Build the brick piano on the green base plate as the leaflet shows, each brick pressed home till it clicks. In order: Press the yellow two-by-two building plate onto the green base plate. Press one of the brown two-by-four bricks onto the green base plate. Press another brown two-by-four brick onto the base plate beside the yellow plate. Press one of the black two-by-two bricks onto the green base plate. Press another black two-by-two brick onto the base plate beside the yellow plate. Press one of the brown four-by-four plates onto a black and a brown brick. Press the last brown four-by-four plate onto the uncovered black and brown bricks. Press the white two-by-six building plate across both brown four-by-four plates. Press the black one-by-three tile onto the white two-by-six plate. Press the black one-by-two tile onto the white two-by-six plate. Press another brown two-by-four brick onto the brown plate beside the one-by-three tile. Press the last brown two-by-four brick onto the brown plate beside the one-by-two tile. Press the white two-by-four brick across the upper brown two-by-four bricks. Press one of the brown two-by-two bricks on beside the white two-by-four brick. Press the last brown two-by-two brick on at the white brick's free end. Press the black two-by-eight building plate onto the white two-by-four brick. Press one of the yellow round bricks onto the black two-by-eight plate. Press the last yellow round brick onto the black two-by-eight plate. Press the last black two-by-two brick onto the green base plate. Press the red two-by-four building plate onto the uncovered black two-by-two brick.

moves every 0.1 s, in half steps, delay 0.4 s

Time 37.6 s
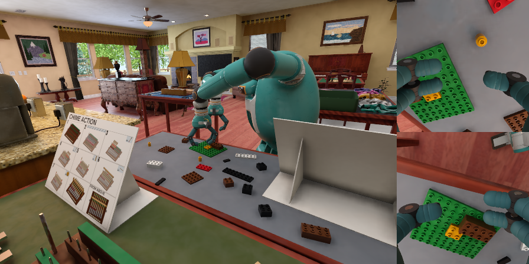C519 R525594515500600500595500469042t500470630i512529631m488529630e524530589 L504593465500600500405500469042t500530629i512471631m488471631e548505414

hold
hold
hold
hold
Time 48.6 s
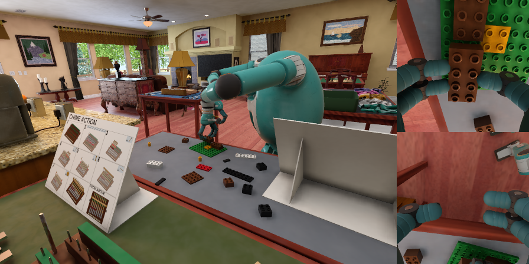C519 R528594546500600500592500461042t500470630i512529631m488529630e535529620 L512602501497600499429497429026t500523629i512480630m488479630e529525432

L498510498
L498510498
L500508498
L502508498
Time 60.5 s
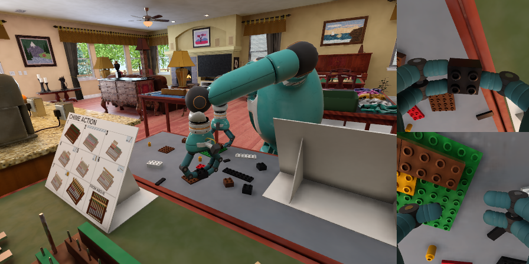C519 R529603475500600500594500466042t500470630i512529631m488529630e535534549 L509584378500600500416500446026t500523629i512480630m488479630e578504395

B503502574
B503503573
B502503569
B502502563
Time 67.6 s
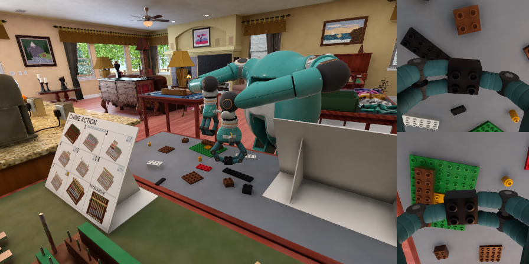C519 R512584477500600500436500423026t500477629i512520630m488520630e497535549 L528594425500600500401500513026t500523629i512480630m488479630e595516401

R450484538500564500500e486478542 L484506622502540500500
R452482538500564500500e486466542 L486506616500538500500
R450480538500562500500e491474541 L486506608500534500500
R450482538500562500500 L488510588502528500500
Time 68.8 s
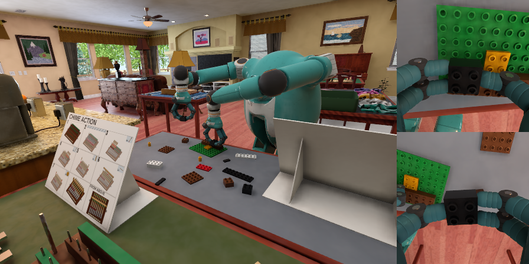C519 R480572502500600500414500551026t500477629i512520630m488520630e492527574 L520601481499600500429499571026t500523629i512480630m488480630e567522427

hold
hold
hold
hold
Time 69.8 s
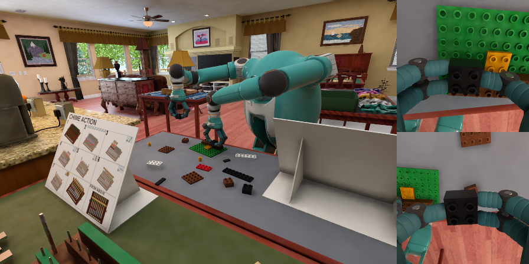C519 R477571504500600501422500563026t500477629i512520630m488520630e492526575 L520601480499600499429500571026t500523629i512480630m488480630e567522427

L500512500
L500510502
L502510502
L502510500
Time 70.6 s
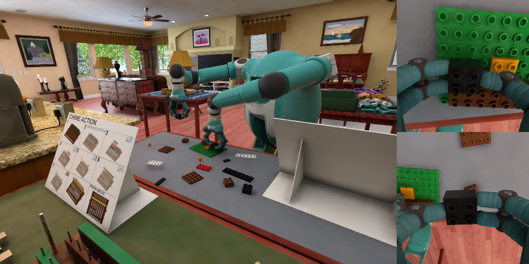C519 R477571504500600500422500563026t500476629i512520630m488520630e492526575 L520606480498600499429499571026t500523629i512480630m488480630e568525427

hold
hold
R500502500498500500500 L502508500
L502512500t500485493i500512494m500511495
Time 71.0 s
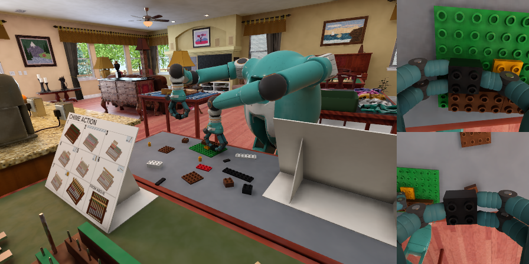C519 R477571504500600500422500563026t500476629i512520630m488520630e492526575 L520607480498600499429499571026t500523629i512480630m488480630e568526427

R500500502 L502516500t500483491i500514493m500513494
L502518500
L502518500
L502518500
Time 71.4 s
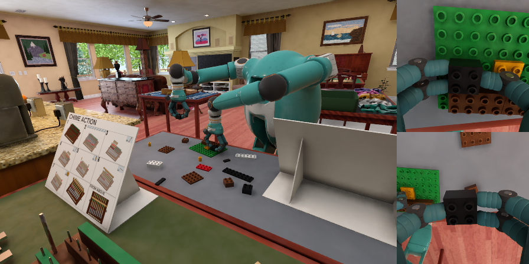C519 R477571504500600500422500563026t500476629i512520630m488520630e492527576 L520608480498600499429499571026t500523629i512480630m488480630e568526427

hold
L502518500
hold
hold
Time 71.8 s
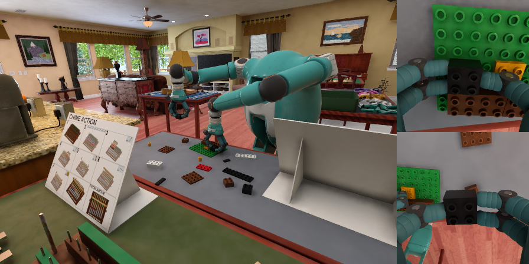C519 R477571504500600500422500563026t500476629i512520630m488520630e492527576 L520609480497600499429498571026t500523628i512480630m488480629e568527427

L502522500497500497500
R498498500 L502524500495500495500
L502526500
hold
L502528498
hold
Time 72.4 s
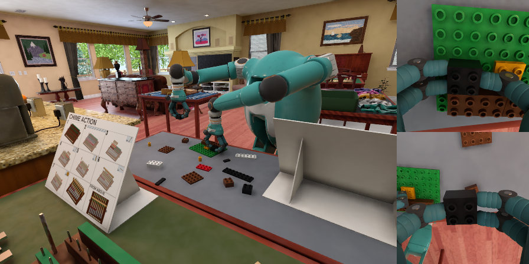C519 R477571504500600500422500563026t500476629i512520630m488520630e492527576 L520609480497600499429499571026t500522628i512480629m488479629e567527428

L502528498495500495500
hold
hold
L502530500495500495500
L502534500494500492500
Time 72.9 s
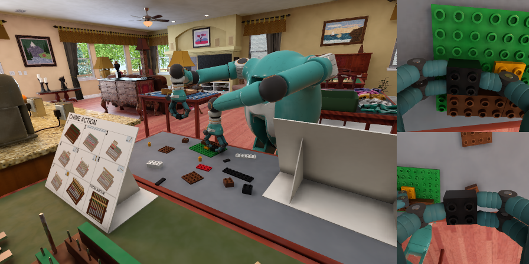C519 R477571504500600500422500563026t500476629i512520630m488520630e492527576 L520609480497600499429499571026t500522628i512479629m488479629e567527428

L502536500492500492500
L502538498
hold
hold
L504526499495500495500
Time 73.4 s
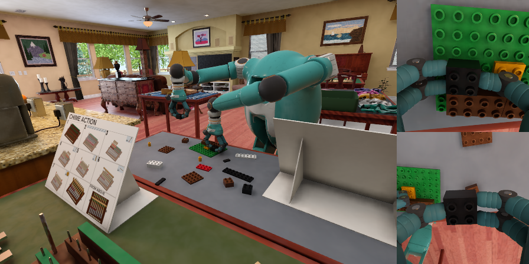C519 R477571504500600500422500563026t500476629i512520630m488520630e492527576 L520609480498600498429500571026t500522627i512479629m488478629e567527429

L504516499497500497500t500488495i500512496m500512496
L504508499498500498500t500496498i500504499m500504499
L502502498t500500499i500499500m500499500
L502500500498502498500t500502499i500498500m500498500
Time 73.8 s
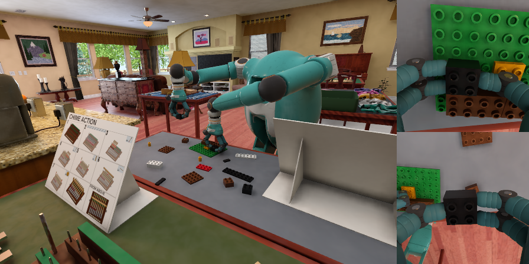C519 R477572504500600500422500563026t500476629i512520630m488520630e492527576 L520609480498600499429499571026t500522627i512479629m488479629e567527428

Lt500502499i500496500m500496500
Lt500503500i500496500m500496500
Lt500503500
Lt500503501m500499500
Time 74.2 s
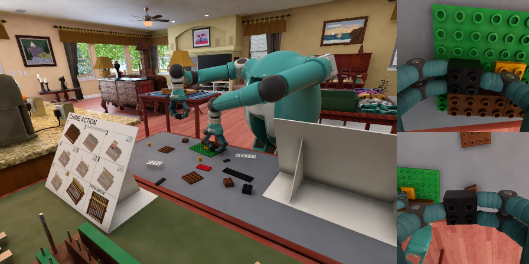C519 R477571504500600500422500563026t500476629i512520630m488520630e492527576 L520609480498600499429499571029t500524628i512478630m488477629e567527427

Li500499501m500499501
Lt500501502
hold
L502506500
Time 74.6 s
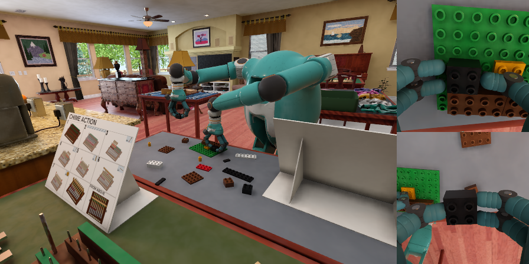C519 R477571504500600500422500563026t500476629i512520630m488520630e492526576 L520608480498600499430500571037t500528628i512474630m488473630e567527428

L502508500t500501501
hold
hold
L502506500
L502504500
L502502500
L502500500t500502501
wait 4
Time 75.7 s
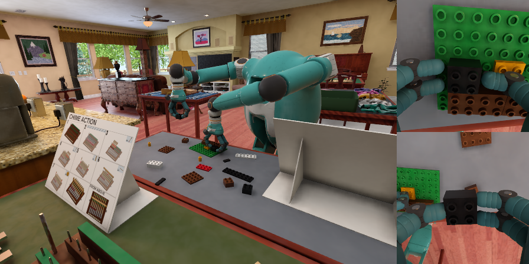C519 R477571504500600500422500563026t500476629i512520630m488520630e492527576 L520608480498600499430499571038t500529629i512473631m488473630e568527427

L500500500
Lt500500501
Lt500499500
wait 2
L500492500
L500482500502500498500
L498478500
L498482500500500498500t500496500i500504500m500504500
L500490502500500498500t500496499i500503499m500503499
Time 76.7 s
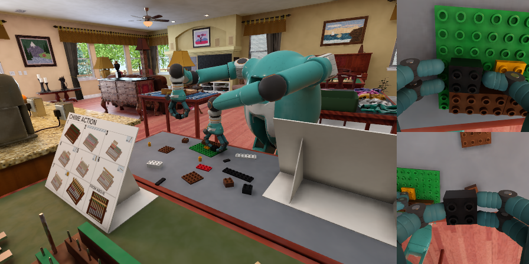C519 R477571504500600500422500563026t500476629i512520630m488520630e492527576 L520608480498600499430500571038t500528629i512473631m488473630e567526427

Lt500497500i500503500m500503500
Lt500496499i500504499m500503499
Lt500491496i500508497m500508497
L500506500t500500499i500501500m500501500
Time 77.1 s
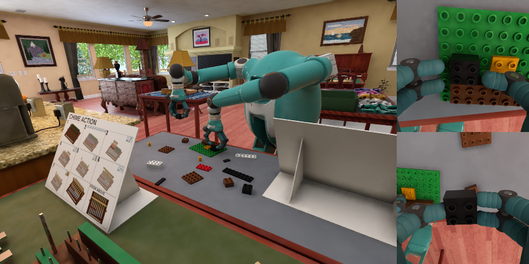C519 R477571504500600500422500563026t500476629i512520630m488520630e492526576 L520603480499600500430500571035t500527629i512475630m488475630e567524427

L500508500t500503502i500497502m500498502
L500508500i500496502
L500506500m500498501
hold
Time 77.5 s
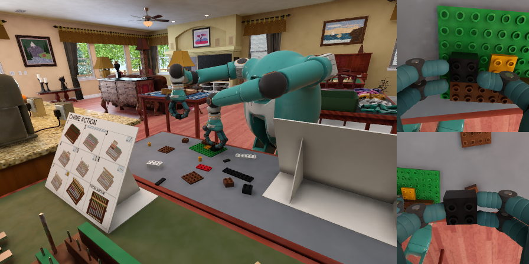C519 R477571504500600500422500563026t500476629i512520630m488520630e492527576 L520603480500600500430500571022t500520627i512481629m488480628e567524427

L500502500
Lt500494500i500504500m500504500
Li500505500m500505500
Lt500497500i500505500m500505500
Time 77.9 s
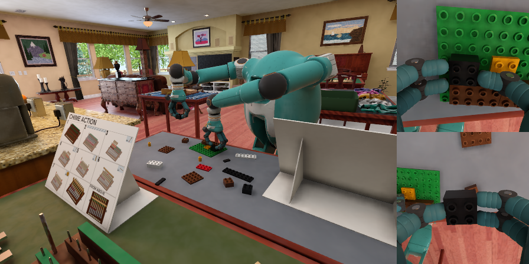C519 R477571504500600500422500563026t500476629i512520630m488520630e492527576 L520605480500600500430500571030t500524630i512477631m488477631e567525427

Lt500498498i500503499m500503499
Rt500510495i500492497m500492497 Lt500491495i500508496m500508496
Lt500484490i500513493m500513493
L500502502t500482489i500514492m500515492
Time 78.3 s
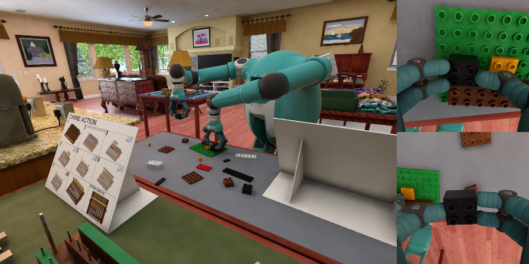C519 R477571504500600500422500563026t500476629i512520630m488520630e492527576 L520605480500600500430500571025t500522631i512479631m488479632e567525427

L500506502498500498500t500481489i500515492
L500510500m500516492
L500514500498500498500
L500518500497500497500
L502518500
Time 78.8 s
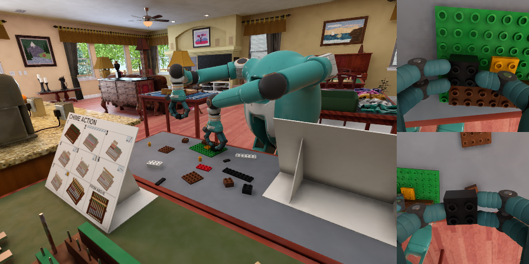C519 R477571504500600500422500563026t500477629i512520630m488520630e492527576 L520605480500600500430500571025t500521630i512479631m488479631e567525428

L502520500498500498500
hold
hold
L502512500502500500500
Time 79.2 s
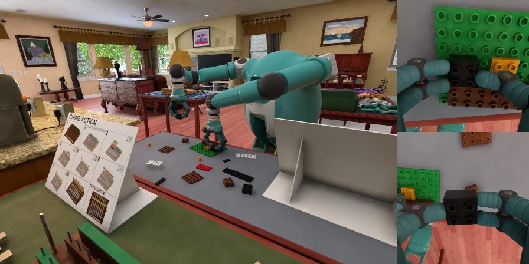C519 R477571504500600500422500563026t500477629i512520630m488520630e492527576 L520605480501600498430502571025t500521630i512479631m488479631e566525429

L502506498502500502500t500486493i500512495m500513495
L502500498502500502500t500495498i500504499m500505499
L502496500502500502500t500501499i500499500m500499500
L500494500t500502499i500498500m500498500
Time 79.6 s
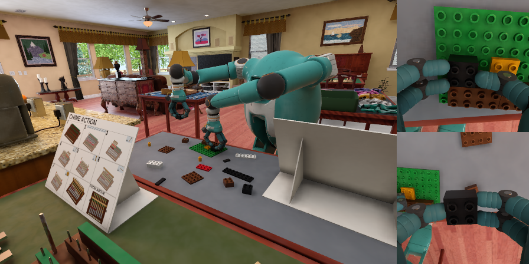C519 R477572504500600500422500563026t500477629i512520630m488520630e492527576 L520605480502600498430503571025t500521629i512479630m488479630e566525429

L500492500
hold
hold
hold
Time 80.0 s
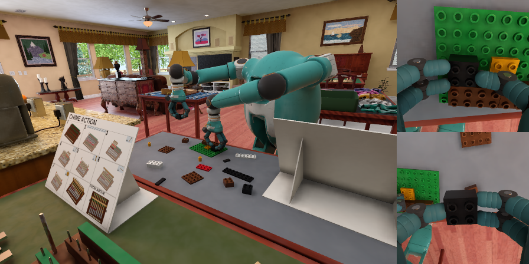C519 R477571504500600500422500563026t500477629i512520630m488520630e492527576 L520605480500600499430500571026t500522629i512479630m488479631e567525427

R507508497 L500490498t500508501i500492500m500492500
R515516497500502500500 L499480496t500513505i500487505m500487505
R530530495502504500500 L490476479500502500500
R541544491502506500500 L482480461
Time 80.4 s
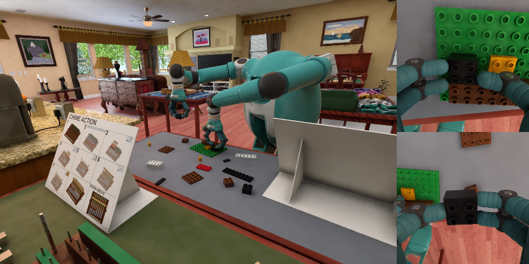C519 R477571504500600500422500563026t500477629i512520630m488520630e492526576 L520604480500600499430500571029t500523629i512477631m488477631e567524427

R554556488500506500500 L471486438502502500500
R565564486500506500500e507534497 L463496420502504500500
R569568485500508500500 L459502409500506500500
R567568487500508500500 L458502406500506500500
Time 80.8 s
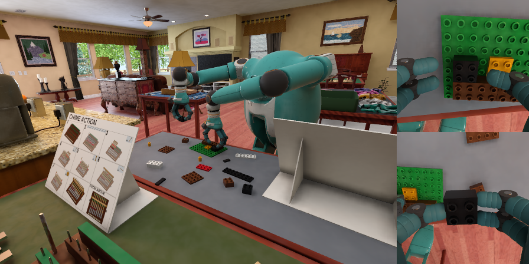C519 R483577503500600500424500565026t500477629i512520630m488520630e493530576 L518599475500600499430500572053t500536634i512465635m488465635e569521425

R556562488500506500500 L457500408500504500500
R539552492500506500500 L457502408500504500500
R521540497500504500500 L456502406500504502500
R509528498500502500500 L458502406500504502500
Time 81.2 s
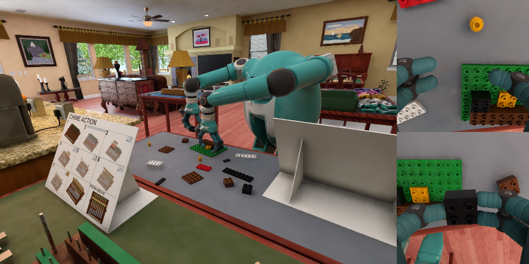C519 R497592500500600500428499569026t500477629i512520630m488520630e495539574 L510599456500600500433500575055t500536634i512465635m488465636e572521420

R500514500 L459502409500506500500
L460504415500506500500
L467510431498504502500
L477516450498502502500
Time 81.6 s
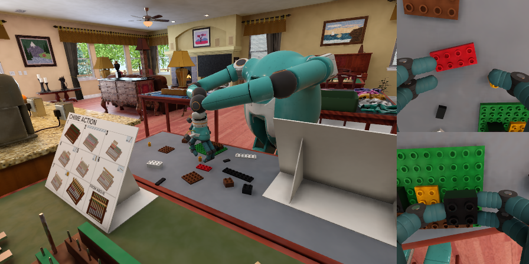C519 R503601499499600501430499571026t500477629i512520630m488520630e497545573 L501598435500600500435500576055t500536634i512465635m488465636e572523421

L488520473
L496520489
L499514496
hold
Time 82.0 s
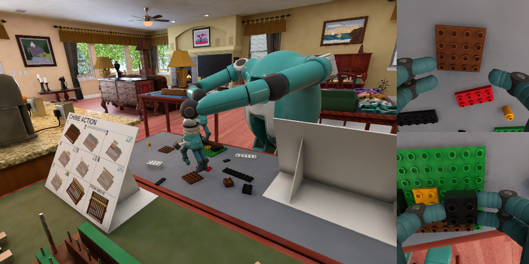C519 R503601499499600501430499571026t500477629i512520630m488520630e497545573 L494600420500600501438500579055t500536634i512465635m488465636e566527429

hold
hold
hold
hold
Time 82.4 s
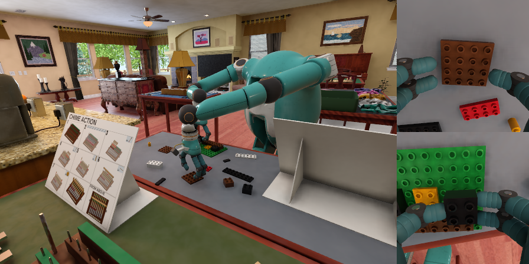C519 R503601499499600501430499571026t500477629i512520630m488520630e497545573 L494603418500600500438500579055t500536634i512465635m488465636e565529431

L498498500
hold
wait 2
R502500500
R504502501
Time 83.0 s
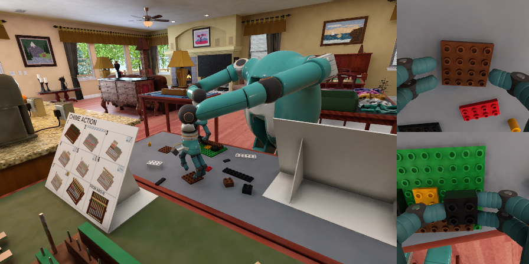C519 R503601499499600501430499571026t500477629i512520630m488520630e497545573 L494603418500600500438500579055t500536634i512465635m488465636e565528432

R503506503500502500500
R505508505
R503510503
R502510500500500498500
R500512500
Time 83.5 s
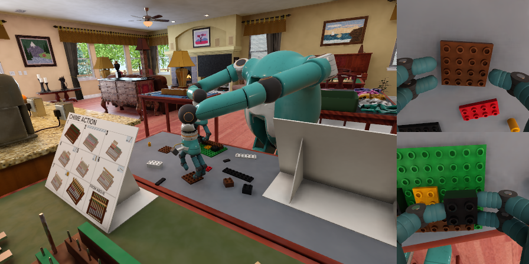C519 R503602500499600501430499572026t500477629i512520630m488520630e497545573 L494603418500600500438500578055t500536634i512465635m488465636e565528432

R500512500
R500510500
R500510500
R502512500
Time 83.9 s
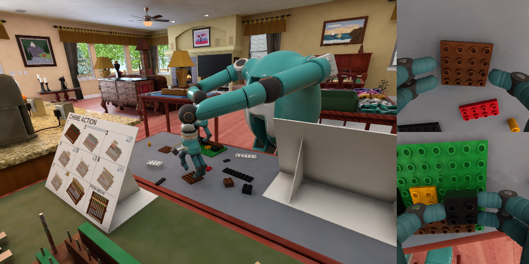C519 R504604500500600501430499572026t500477629i512520630m488520630e498547574 L494603418500600500438500578055t500536634i512465635m488465636e565528432

R502510502
R502508502
R502508500
R502508500
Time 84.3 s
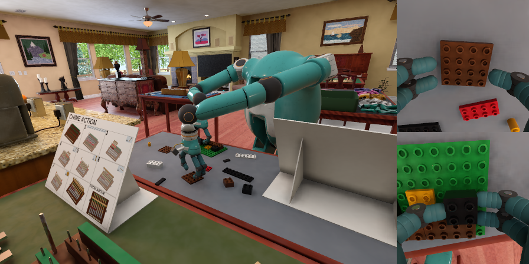C519 R504607500500600501430499572026t500477629i512520630m488520630e498548574 L494603418500600500438500578055t500536634i512465635m488465636e565528432

R500506500
Rt500509497
hold
hold
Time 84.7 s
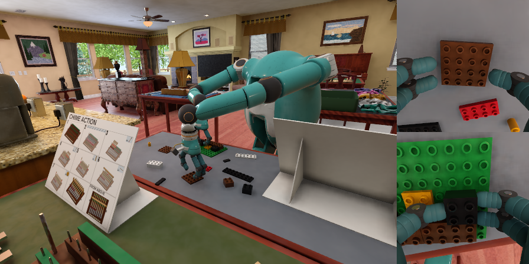C519 R504608500500600501430499572026t500477629i512520630m488520630e498549574 L494603418500600500438500578055t500536634i512465635m488465636e565528432

R500506500t500512495i500490495m500490495
R500512500t500516492i500486493m500486493
R500516500t500517492
R500516500i500485494m500486494
R500516500
R500516500
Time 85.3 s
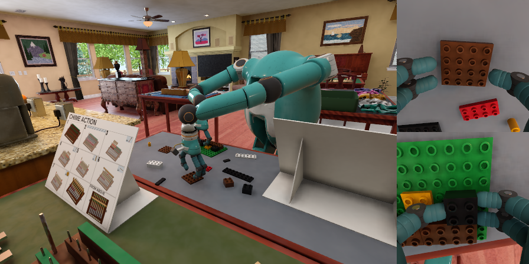C519 R504609500500600501430500572026t500477629i512520630m488520629e499549574 L494603418500600500438500578055t500536634i512465635m488465636e565528432

Rt500517491
R500516500
hold
hold
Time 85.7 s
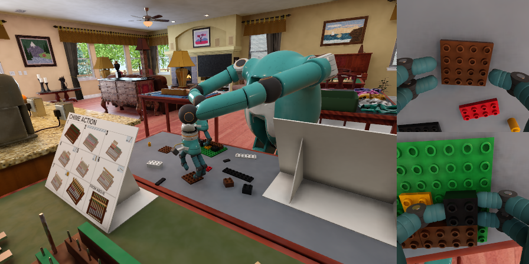C519 R504610500500600500430500572026t500477629i512520630m488520629e499549574 L494603418500600500438500578055t500536634i512465635m488465636e565529432

R500520500
R500524500
R500526500
hold
R500526500
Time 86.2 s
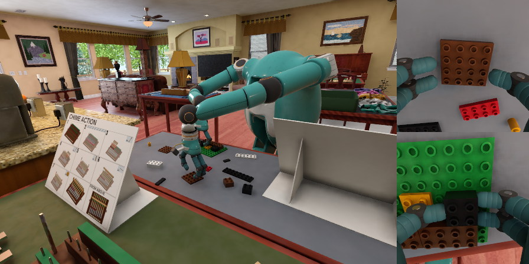C519 R504610500500600500430500572026t500477628i512520630m488520629e499550574 L494603418500600500438500578055t500536634i512465635m488465636e565529432

hold
hold
R500518500
R500510500t500513495i500488496m500489497
